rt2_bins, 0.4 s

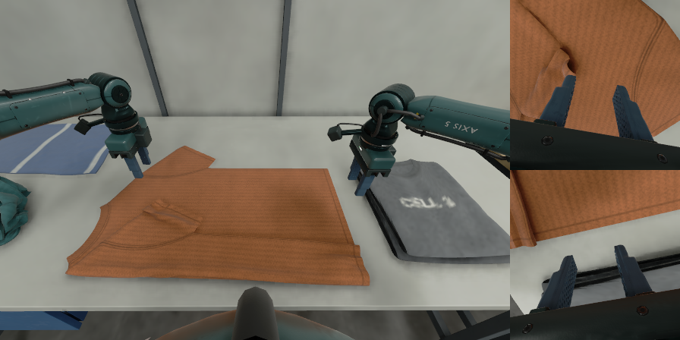R 501 -251 942, -1 1 -100, 100 0 -1, 44. L 560 303 944, 1 3 -100, 100 -2 1, 44. Base. Head 0 42. Camera 113 0 1337, 74 0 -67, 0 -100 0

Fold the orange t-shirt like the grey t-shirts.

0 128 128 128 128 128 128 152 128 128 128 128 128 128 154 145 137 113 128 128
